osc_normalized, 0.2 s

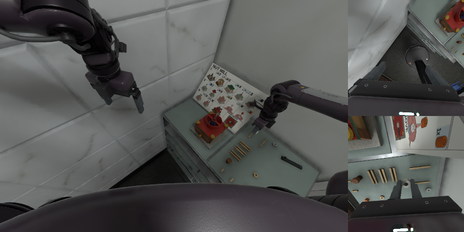R 440 -493 126, -11 -8 -99, 54 -84 0, 23. L 393 148 441, 0 0 -100, -34 -94 0, 110. Base. Camera 127 -5 745, 58 -2 -82, -4 -100 0

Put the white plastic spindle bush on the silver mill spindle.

[0.071, 0.273, 0.181, -0.003, -0.010, 0.020, 1.00, 0.005, 0.001, -0.002, 0.000, 0.000, 0.000, -1.00, 0.000, 0.000, 0.000]
